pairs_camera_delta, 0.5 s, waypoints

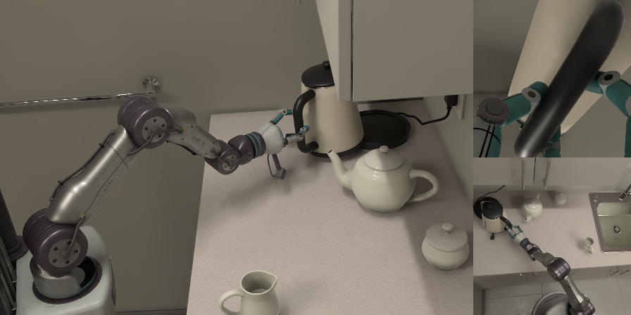R 156 -73 1540, 83 -31 47, -56 -39 73, 35, tips 0 -10 125, 28 16 123, -26 15 124. Camera 913, -9 -84 -54

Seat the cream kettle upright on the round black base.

position x=+7 y=-16 z=-5 rotation rx=-1.9 ry=-2.2 rz=+3.9 grip=-14 thumb thumb_x=+0 thumb_y=+10 thumb_z=-4 index index_x=-5 index_y=-2 index_z=+0 middle middle_x=+1 middle_y=+0 middle_z=-1
